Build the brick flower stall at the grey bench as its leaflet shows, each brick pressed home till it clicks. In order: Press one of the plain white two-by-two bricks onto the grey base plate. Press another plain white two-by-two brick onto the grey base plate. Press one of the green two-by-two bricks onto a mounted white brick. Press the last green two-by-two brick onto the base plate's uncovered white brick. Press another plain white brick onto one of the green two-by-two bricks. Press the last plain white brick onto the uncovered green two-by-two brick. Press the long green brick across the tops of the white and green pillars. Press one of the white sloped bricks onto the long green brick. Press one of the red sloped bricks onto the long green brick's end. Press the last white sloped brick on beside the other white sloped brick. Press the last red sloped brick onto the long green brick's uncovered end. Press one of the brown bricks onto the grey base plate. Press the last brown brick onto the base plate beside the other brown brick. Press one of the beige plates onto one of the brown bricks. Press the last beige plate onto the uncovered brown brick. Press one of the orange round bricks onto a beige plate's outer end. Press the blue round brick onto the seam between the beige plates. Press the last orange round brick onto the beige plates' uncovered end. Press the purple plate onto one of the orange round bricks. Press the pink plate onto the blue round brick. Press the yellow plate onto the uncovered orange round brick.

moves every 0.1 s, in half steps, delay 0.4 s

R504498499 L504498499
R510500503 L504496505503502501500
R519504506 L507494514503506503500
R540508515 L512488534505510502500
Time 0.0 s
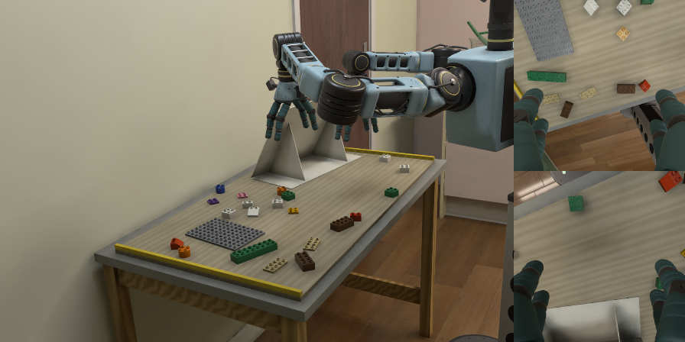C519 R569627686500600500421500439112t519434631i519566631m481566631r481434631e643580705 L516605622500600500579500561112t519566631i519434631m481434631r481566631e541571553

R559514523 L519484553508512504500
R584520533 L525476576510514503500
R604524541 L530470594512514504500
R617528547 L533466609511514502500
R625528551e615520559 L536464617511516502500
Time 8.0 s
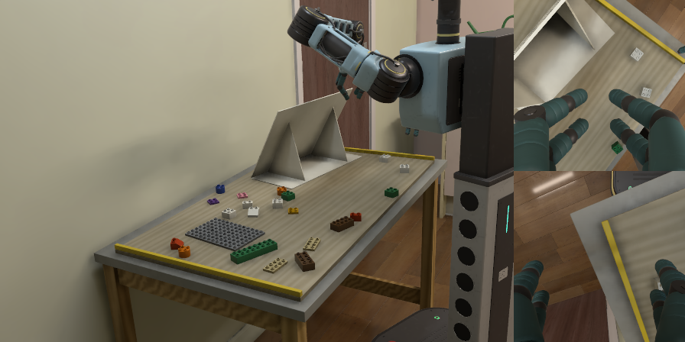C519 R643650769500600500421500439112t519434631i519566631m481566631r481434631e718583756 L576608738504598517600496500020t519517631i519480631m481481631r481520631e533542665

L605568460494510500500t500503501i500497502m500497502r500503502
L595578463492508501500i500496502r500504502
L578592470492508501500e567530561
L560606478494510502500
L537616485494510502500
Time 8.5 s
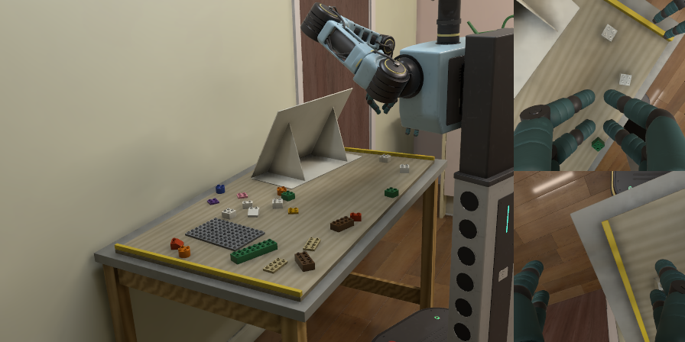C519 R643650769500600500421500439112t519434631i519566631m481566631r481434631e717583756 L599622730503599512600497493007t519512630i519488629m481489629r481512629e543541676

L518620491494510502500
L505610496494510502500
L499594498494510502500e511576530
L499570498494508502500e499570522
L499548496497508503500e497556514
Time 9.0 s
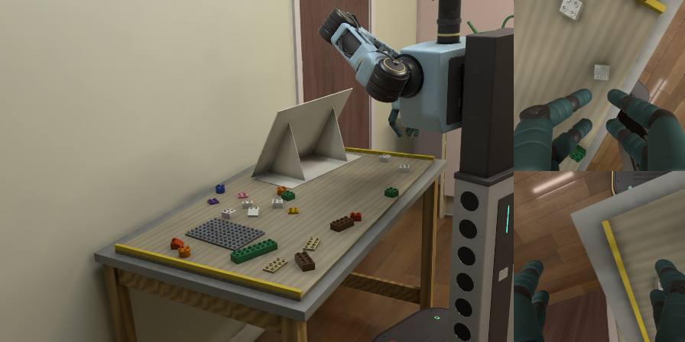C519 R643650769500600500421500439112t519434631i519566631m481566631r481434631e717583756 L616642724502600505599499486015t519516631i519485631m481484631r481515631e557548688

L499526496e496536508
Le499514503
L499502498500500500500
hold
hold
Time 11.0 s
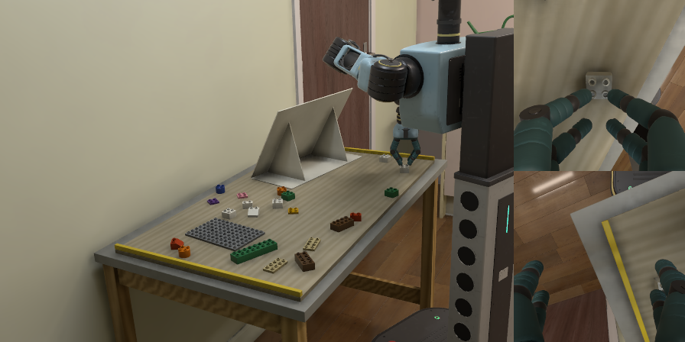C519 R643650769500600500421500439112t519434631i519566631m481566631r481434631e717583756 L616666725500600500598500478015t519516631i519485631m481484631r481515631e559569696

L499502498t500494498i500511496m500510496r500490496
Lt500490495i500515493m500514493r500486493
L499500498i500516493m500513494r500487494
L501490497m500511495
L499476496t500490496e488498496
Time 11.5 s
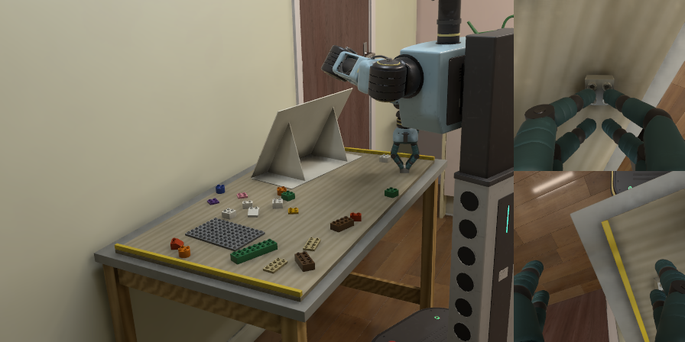C519 R643650769500600500421500439112t519434631i519566631m481566631r481434631e717583756 L616669725500600500598500478006t519511631i519489631m481490631r481510631e558574696

L488458491500494500500t500492497i500514494m500509496r500492496
L473448484500490500500t500495498i500509496m500504498r500496498
L443450472500486500500t500496499i500507497m500502499r500498499
L416460460500482500500t500495498i500509496m500504498r500496498
L394474449500480500500t500494498i500510496m500506498r500494498
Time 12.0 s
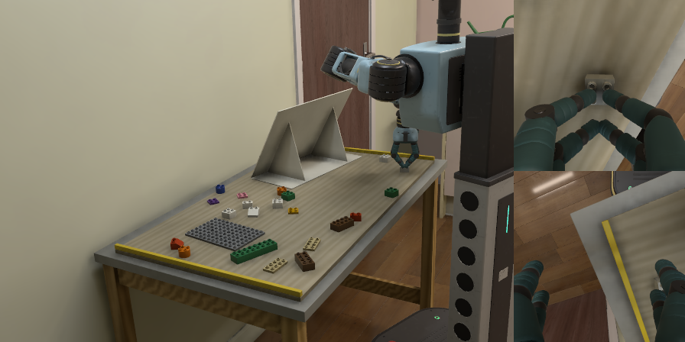C519 R643650769500600500421500439112t519434631i519566631m481566631r481434631e717583756 L616668725500600500598500479005t518511630i519489631m481494629r481506629e557574695

L382486445500480500500t500493497i500512495m500507497r500493497
L376496440498480501500t500492497i500513494m500509496r500491496
L376500440498480501500t500491496i500515493m500510495r500490495
L376500439498480501500
L376500439498480501500
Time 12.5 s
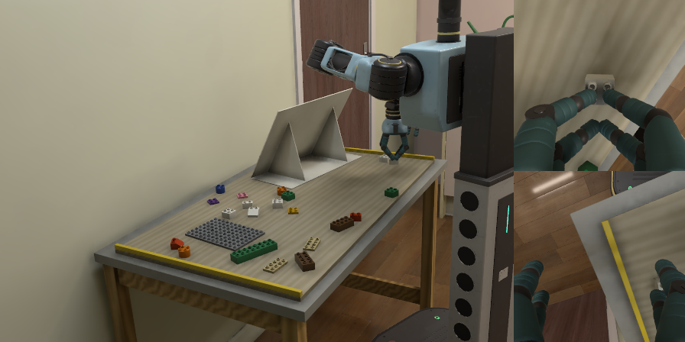C519 R643650769500600500421500439112t519434631i519566631m481566631r481434631e717582756 L604659719500600501599500489005t518511631i519489631m481494629r481506629e544567688

L378500438498480501500
L378500440498480501500e437512372
L378502440498480501500e443538359
L376502440498480501500e450556344
L374502439499480503500e468560346
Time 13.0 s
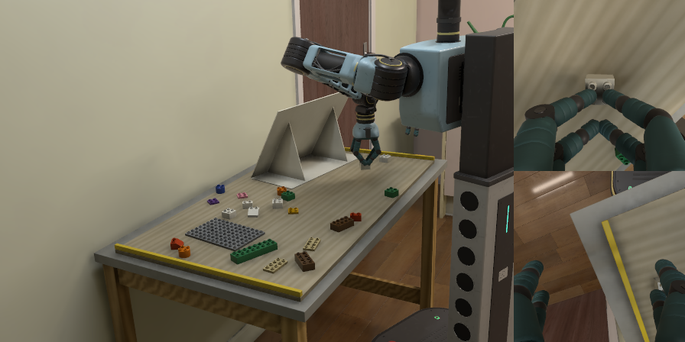C519 R643650769500600500421500439112t519434631i519566631m481566631r481434631e717582756 L577658708501600501600499503005t518511630i519489631m481494629r481506629e525563668

L373502437499478503500e486546356
L376502434499478503500e501540361
L378502433499480503500e512534374
L381502428498480501500
L383502423498480501500
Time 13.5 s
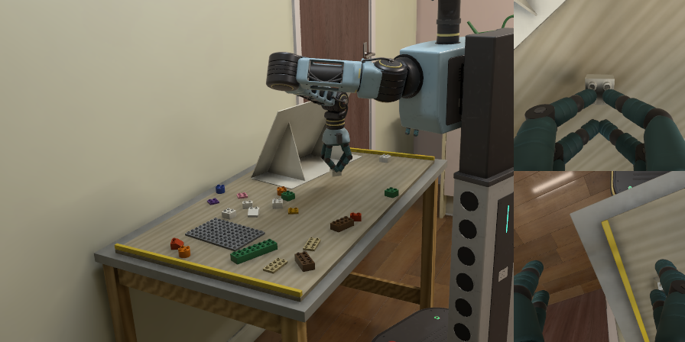C519 R643650769500600500421500439112t519434631i519566631m481566631r481434631e718583756 L551658696501600501598499518005t518511630i519489631m481494629r481506629e513570638

L389502417498480501500
L392502412499480503500
L396500408499480503500
L398500407499480503500
L400500404498480501500
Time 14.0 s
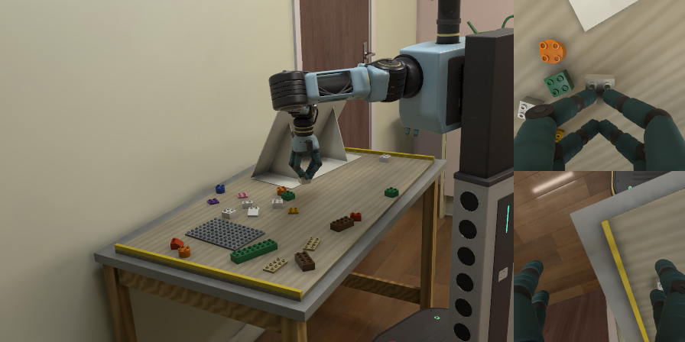C519 R643650768500600500421500439112t519434631i519566631m481566631r481434631e718583756 L525658682501600501594499533005t518511630i519489631m481494629r481506629e515577610

L398502405498480501500
L398502405498480501500
L398500405499480503500e523510475
L400500406499480503500e517510481
L400500406499480503500e507508491
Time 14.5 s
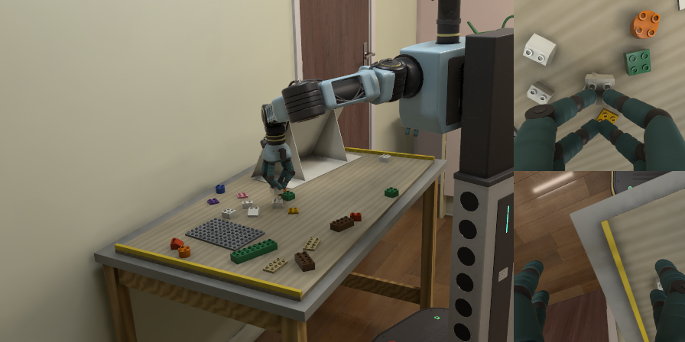C519 R643650768500600500421500439112t519434631i519566631m481566631r481434631e717583756 L503659663501600501589499546005t518511630i519489631m481494629r481506629e523580593

L400500406498480501500
L400500404498480501500
L400502406499480503500
L403504409499480503500
L413510419499480503500
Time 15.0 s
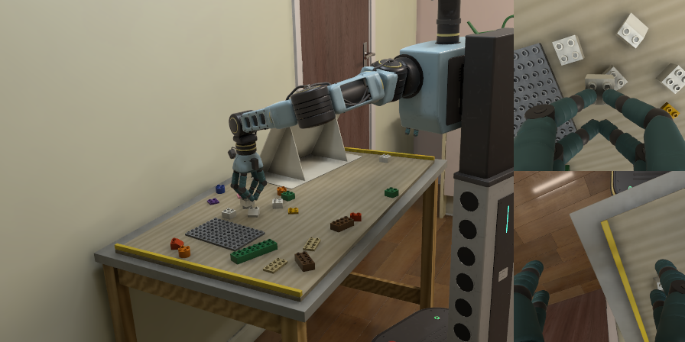C519 R643650768500600500421500439112t519434631i519566631m481566631r481434631e717583756 L481659644501600501581499559005t518511630i519489631m481494629r481506629e528582587

L429516432499480503500
L451524454499482503500
L472526474499484503500
hold
L496508495499494503500
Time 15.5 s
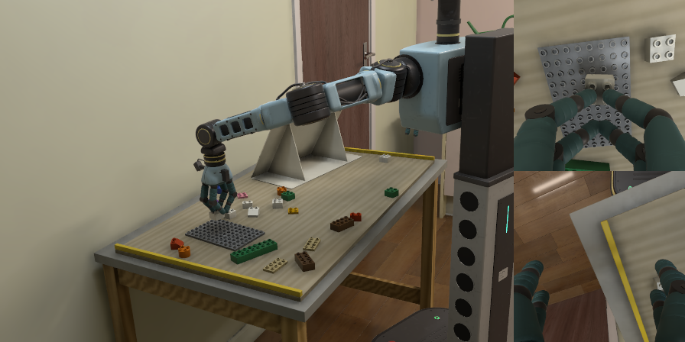C519 R643650768500600500421500439112t519434631i519566631m481566631r481434631e717583756 L460660625501600501571499570005t518511630i519489631m481494629r481506629e525581591

Lt500494498i500510496m500505498r500495498
L502500499t500496499i500506498m500501500r500499500
hold
Lm500502499
Lt500497499m500502499
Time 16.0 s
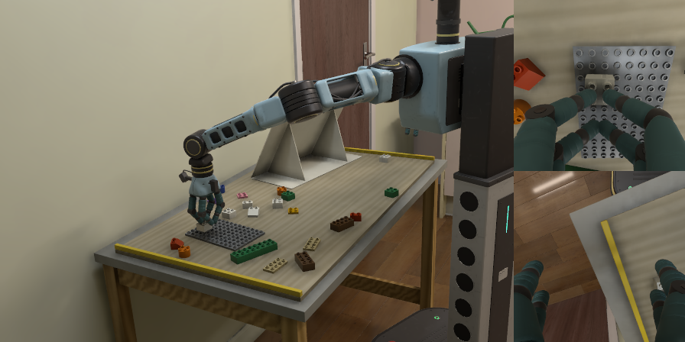C519 R643650768500600500421500439112t519434631i519566631m481566631r481434631e717583756 L454665619501600500564499577005t518511630i519489631m481494629r481506629e521581597

Li500505498m500501499r500499499
L504496501
Lt500498499
Lr500499500
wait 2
L504508499t500497499i500506498m500502499r500498499
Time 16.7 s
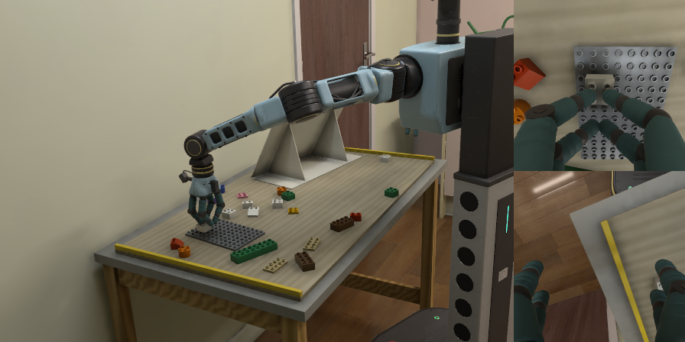C519 R643650768500600500421500439112t519434631i519566631m481566631r481434631e717583756 L454665619500600500563500577005t518511631i519489631m481493630r481507629e521581597

L506518498
L502518499
L499510503
L496504501r500498499
L497502499t500495498i500507497m500504498r500496498
L501500497t500494498i500509496m500505498r500495498
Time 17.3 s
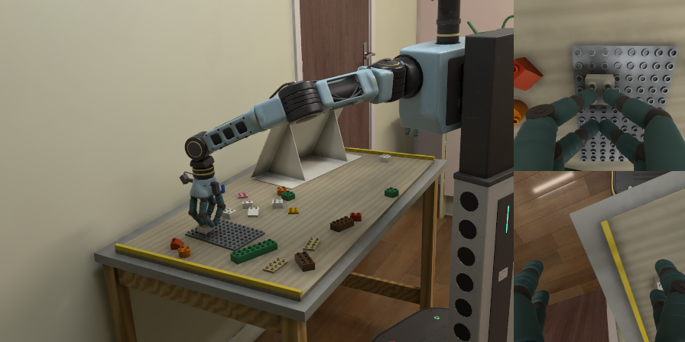C519 R643650768500600500421500439112t519434631i519566631m481566631r481434631e717583756 L454666619500600500563500577005t518511631i519490631m481493629r481507629e521581597

L507500495t500493497i500510495m500507497r500493497
L505506496t500492496i500512494m500508496r500492496
L504514499t500491496i500514494m500509496r500491496
L504520499m500510495r500490495
L504524499t500489495i500517492m500512494r500488494
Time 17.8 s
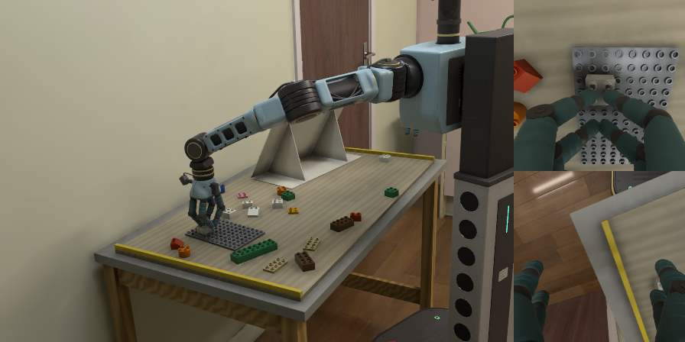C519 R643650769500600500421500439112t519434631i519566631m481566631r481434631e717583756 L454667619500600500563500577005t518511631i519490631m481494629r481506629e521581598

L504526499t500488495i500519491m500514493r500486493
L504530499i500520491
Lt500487495i500522490m500516492r500484492
Lt500486494m500516491r500484491
Li500523489
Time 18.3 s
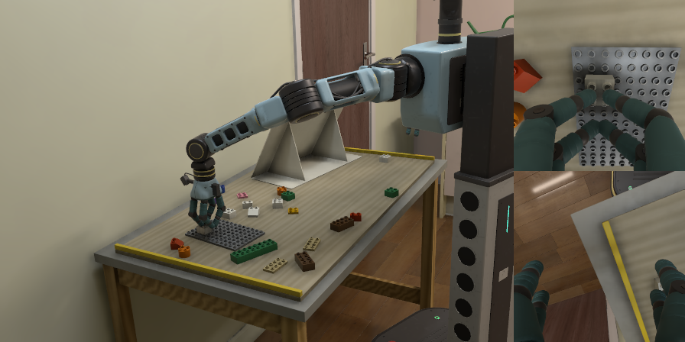C519 R644650769500600500421500439112t519434631i519566631m481566631r481434631e717583756 L454667619498600501563500578005t518511630i519489630m481494629r481506629e521581598

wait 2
L501518497
L499508496
L499500496
L499496498
L501492497
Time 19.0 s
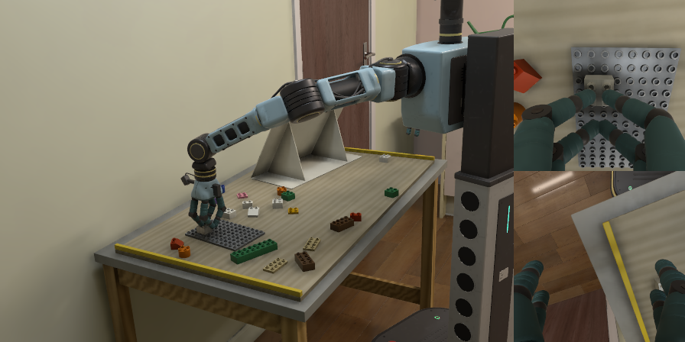C519 R644651768500600500421500439112t519434631i519566631m481566631r481434631e717583757 L454667619497600501563501578005t518510630i519489630m481495629r481505629e521581598

L502488499
L504488499t500489496i500518492m500512494r500488494
Lt500494498i500511496m500505498r500495498
Lt500495499i500509497m500503499r500497499
Li500508497m500503499r500497499
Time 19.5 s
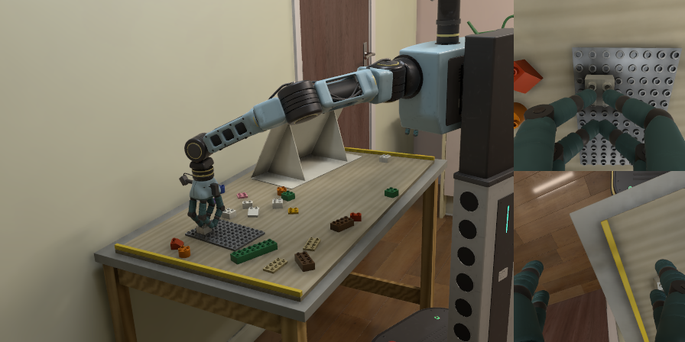C519 R643650768500600500421500439112t519434631i519566631m481566631r481434631e717583756 L454667619500600500563500577005t518511630i519489630m481495629r481505629e521581597

Lt500496498i500507497
Lt500496498i500506497m500502499r500498499
L504502499t500497498i500505498m500501499r500499499
L506510498500498500500t500497499
L504512501
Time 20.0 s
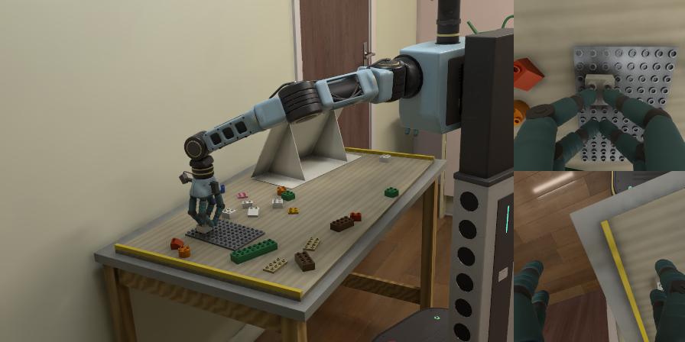C519 R643650768500600500421500439112t519434631i519566631m481566631r481434631e717583756 L454666619500600500563500577005t518511631i519489631m481494630r481506630e521581597

L499510504t500496499i500506498m500503499r500497499
L495506504t500495498i500508497m500504498r500496498
L494504500t500494498i500510496m500506498r500494498
L499502496t500493497i500511495m500507497r500493497
L506500494t500492497i500513495m500508496r500492496
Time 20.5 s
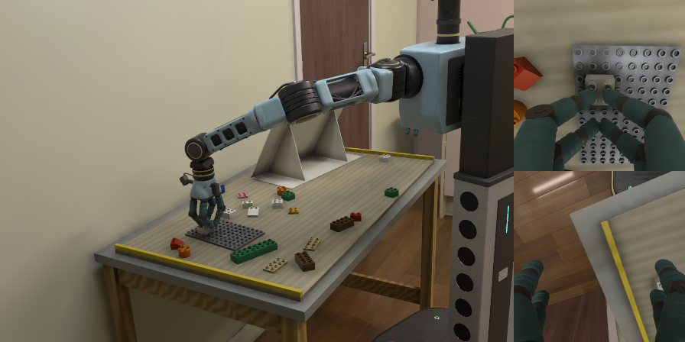C519 R643650768500600500421500439112t519434631i519566631m481566631r481434631e717583756 L454667619500600500563500578005t518511630i519489631m481493629r481507629e521581597

L509502495t500491496i500514494m500509495r500491495
L506510498t500490496i500515493m500511495r500489495
L504516499m500510495r500490495
L502520499
L502522499i500516493
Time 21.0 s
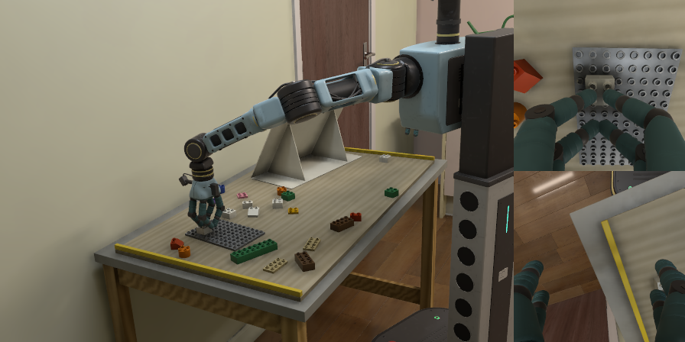C519 R643650769500600500421500439112t519434631i519566631m481566631r481434631e717583756 L454667619500600500563500578005t518511631i519490631m481494629r481506629e520581598

L504524499m500511495r500489495
L504524499t500490496i500517492m500511494r500489494
Li500518492m500512494r500488494
Lt500490496i500519492m500513494r500487494
Lt500489495i500521491m500514493r500486493
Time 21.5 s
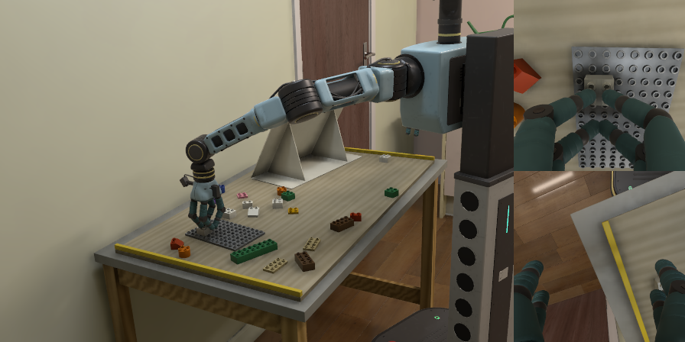C519 R644650769500600500421500439112t519434631i519566631m481566631r481434631e717583756 L454668619499600501562500578005t518510630i519489630m481494629r481506629e520581598

Lt500488495m500515492r500485492
hold
hold
L503524497
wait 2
Lt500489495m500514492r500486492
L501516497t500493497i500515494m500509495r500491495
L499506498t500501500i500505499m500498500r500502500
L499502498t500506501i500497501m500490502r500509502
L499498498i500495501m500490502r500510502
L502488499t500506502i500494502
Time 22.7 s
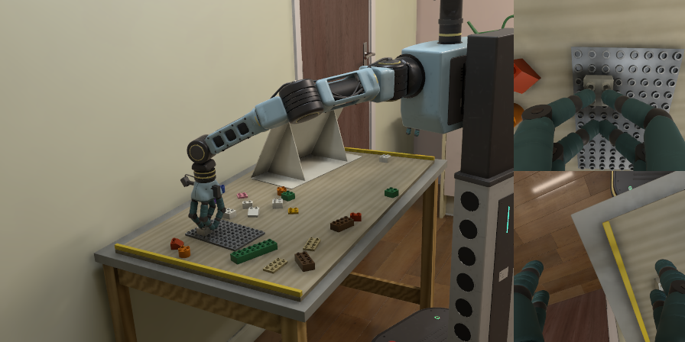C519 R644650769500600500421500439112t519434631i519566631m481566631r481434631e717583756 L454668619498600501562501578005t518510630i519488630m481495629r481506629e520581598

L504478501t500506502i500493502r500504501
L514468510500506500500t500503501i500496501
L530462523500512500500t501500500i500499500
L551468541500520500500t500498500i500501500
L570476560500524500500
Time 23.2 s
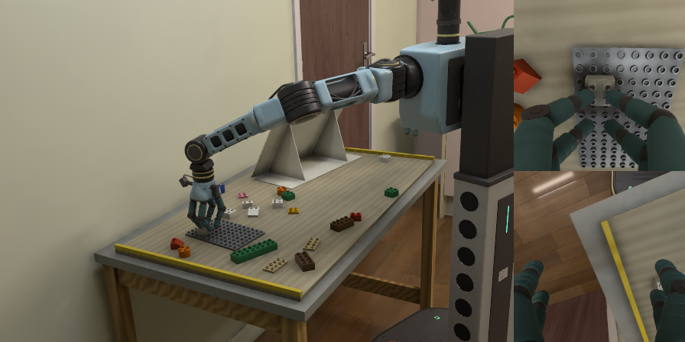C519 R643650768500600500421500439112t519434631i519566631m481566631r481434631e717583756 L454668619500600500563500578013t518515630i519486630m481486631r481514631e520581598

L586486573500526500500
L596490582500526500500
L601494585499526498500
L603496586501526497500
L604496588501526497500
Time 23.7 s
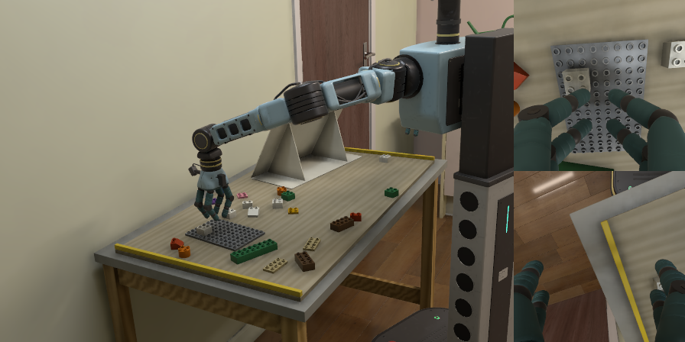C519 R643650768500600500421500439112t519434631i519566631m481566631r481434631e717583756 L461662625500600500570500571017t519516631i519483631m481484631r481516631e525581591

L604496588501526497500
L604496588501526497500
L604496588501526497500
L604498588501526497500
L604498588502526499500
